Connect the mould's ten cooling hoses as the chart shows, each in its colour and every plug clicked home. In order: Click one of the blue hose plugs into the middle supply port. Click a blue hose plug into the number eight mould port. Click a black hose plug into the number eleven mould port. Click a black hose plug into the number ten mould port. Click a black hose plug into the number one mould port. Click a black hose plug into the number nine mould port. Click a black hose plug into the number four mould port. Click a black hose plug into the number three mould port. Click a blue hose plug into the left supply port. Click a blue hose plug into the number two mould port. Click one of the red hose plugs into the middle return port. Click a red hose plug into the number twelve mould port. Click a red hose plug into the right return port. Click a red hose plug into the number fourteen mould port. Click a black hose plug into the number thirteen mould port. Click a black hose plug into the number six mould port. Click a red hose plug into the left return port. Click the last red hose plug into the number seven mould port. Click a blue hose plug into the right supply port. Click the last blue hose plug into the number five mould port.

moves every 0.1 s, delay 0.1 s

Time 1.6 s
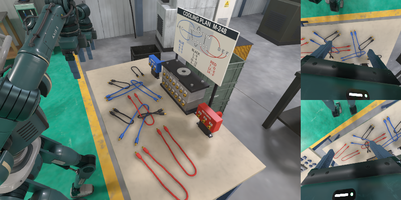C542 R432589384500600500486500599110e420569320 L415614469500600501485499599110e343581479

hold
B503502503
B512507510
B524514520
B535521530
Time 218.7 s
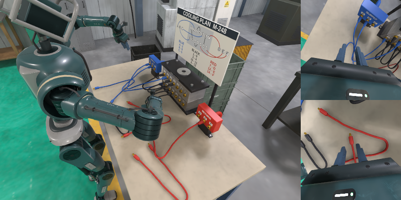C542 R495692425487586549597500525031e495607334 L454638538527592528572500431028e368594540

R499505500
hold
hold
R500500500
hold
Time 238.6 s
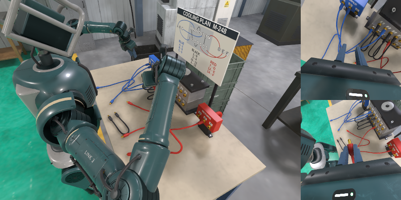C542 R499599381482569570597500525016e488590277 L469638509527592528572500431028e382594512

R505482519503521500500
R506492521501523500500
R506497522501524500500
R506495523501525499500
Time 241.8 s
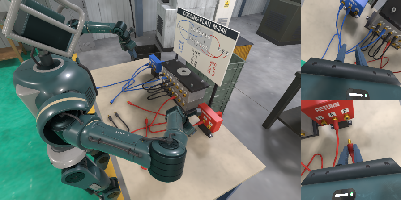C542 R551678380551582525545500411016e507600302 L469638509527592528572500431028e382595512

R524509511
R522506512e507502521
R519505510e505500517
R514503507
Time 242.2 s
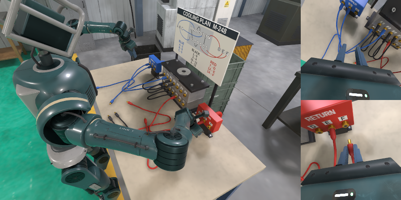C542 R562684384550583525544500410016e510603310 L469638509527592528572500431028e382594512

R508502504
R504501503
hold
R500500500
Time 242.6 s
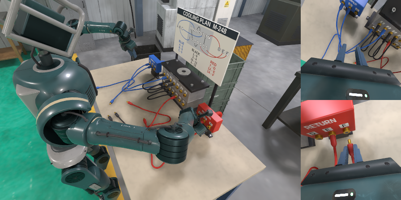C542 R566685386550583525544500410016e511603314 L469638509527592528572500431028e382595512

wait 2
R502500502
R505499504
R507499505
R508500506
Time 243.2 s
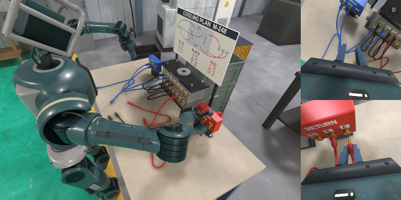C542 R567685387550583525544500410016e512604315 L469638509527592528572500431028e382595512

R509500505
R508499505
R508499505
R509500505
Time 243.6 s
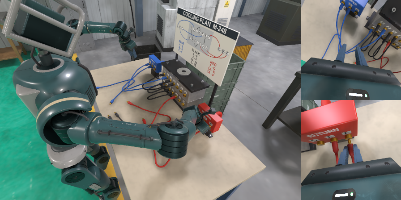C542 R571685390550583525544500410016e512604319 L469638509527592528572500431028e382595512

R509499505
R510499505
R509499505
R509500505
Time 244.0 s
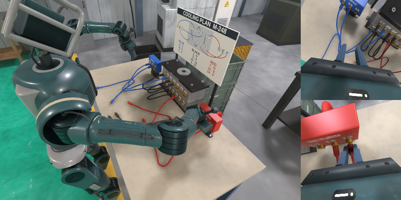C542 R573685391549584524544500410016e513605321 L468638508527592528572500431028e382595512

hold
hold
R506499503
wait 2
R502499501
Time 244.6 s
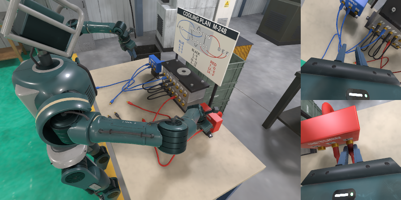C542 R574685391550584524544500410016e513605321 L468638508527592528572500431028e382595512

R499499500
R498499500
hold
hold
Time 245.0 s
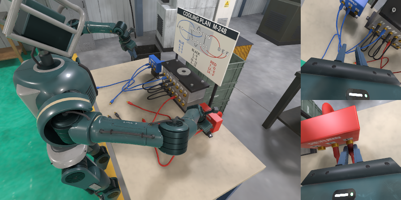C542 R574685391550583524544500410016e513605320 L469638509527592528572500431028e382595512

R499499500
hold
hold
hold
R500500500
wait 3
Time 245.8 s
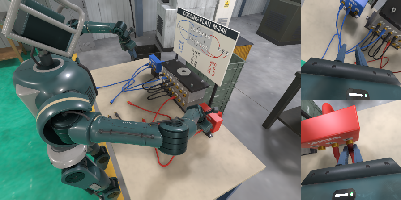C542 R574685391550583525544500410016e513605320 L469638509527592528572500431028e382595512

R500500500500500500515
R500500500500500500512
hold
hold
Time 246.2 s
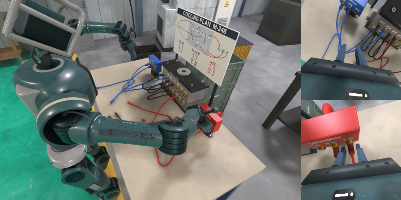C542 R574685391550583525544500410028e513605320 L469638509527592528572500431028e382595512

R499499499
R496496499
R494492497
R490487495
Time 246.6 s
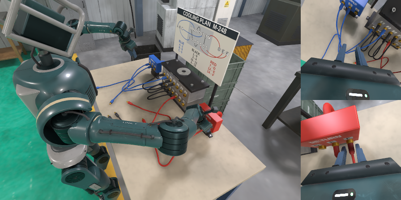C542 R573684391550583525544500410028e513605320 L469638509527592528572500431028e382595512

R484481493500499500500
R478477491500497500500
R473476491500494500503
R468478496500488501500
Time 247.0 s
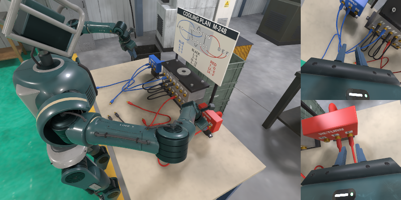C542 R565675388550583526547500412029e511600312 L469638509527592528572500431028e382595512

R464481503499482501500e491488478
R458486510499476502500e492488483
R453490515499471502500e494491489
R450494518499470502500
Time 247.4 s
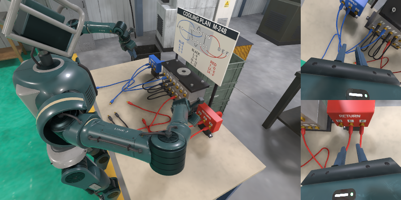C542 R549668390539583539570500429031e507595303 L469638509527592528572500431028e382595512

R446497521499470501500
R446499521499472501500
R445500522499472501500e503495509
R445502522499473501500
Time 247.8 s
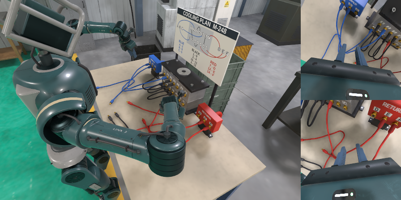C542 R526666399519584550593500464031e506594302 L469638509527592528572500431028e382595512

R446505521499472501500
R450513520499473501500
R456522518499475501500
R463534515499477500500e510514529
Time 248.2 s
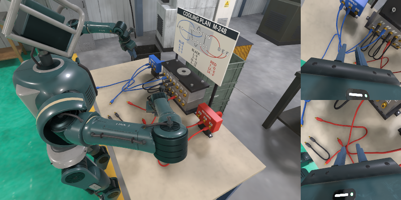C542 R504670408498585552600500504031e509594309 L468638509527592528572500431028e382595512

R471541512499480500500e509517529
R477543509499483500500
R483538507500486500500
R489528504500490500500
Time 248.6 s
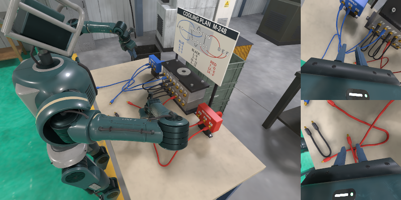C542 R492687413484586548595500532031e513601322 L469638509527592528572500431028e382594512

R494517502500494500500
R498508501
hold
hold
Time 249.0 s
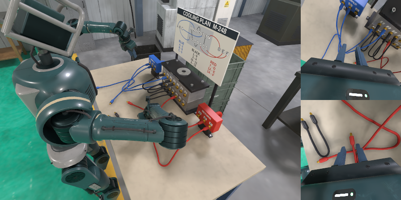C542 R490694414480586546592500540031e513607326 L469638509527592528572500431028e382594512

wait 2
R499503503
R498508506500501500500
R497514511499501500500
R497519513499502500500
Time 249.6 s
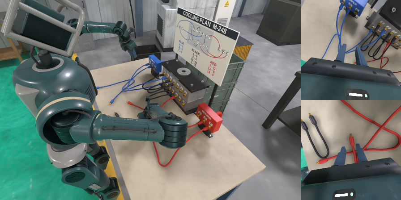C542 R490695415480586547592500539031e514608328 L469638509527592528572500431028e382594512

R496520514e499512521
R496519511e499510518
R497514508
R498509504
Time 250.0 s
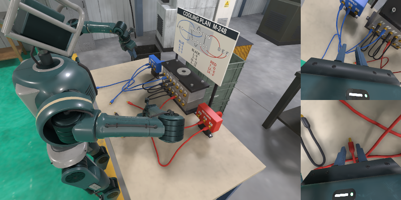C542 R488704421481587546593501537031e513614337 L468639509527592528572500431028e382595512

R500504502
hold
hold
R500500500500500500469
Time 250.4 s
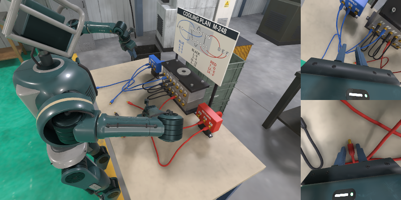C542 R488706422481587546593500537031e513615338 L469638509527592528572500431028e382595512

hold
hold
hold
hold
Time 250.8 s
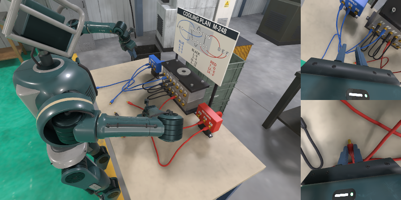C542 R488706422481587546593500537017e513615338 L469638509527592528572500431028e382595512

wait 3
R501496498
R502490495
R504482491
R505476487
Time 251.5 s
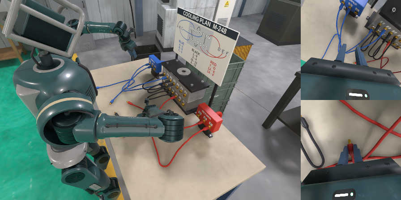C542 R489702420481587546593500537016e514612334 L469638509527592528572500431028e382595512

R507470484
R507466482
R508464481
R508465481e496476472
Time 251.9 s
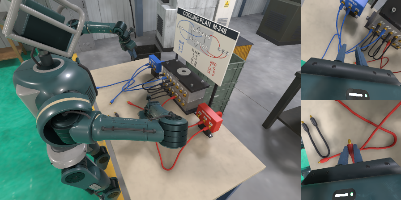C542 R492687412481587547593500537016e513604322 L469638509527592528572500431028e382595512

R508466483499501500500e494479475
R508466486500503500500e493482476
R509468491500508500500
R510469498500513500500
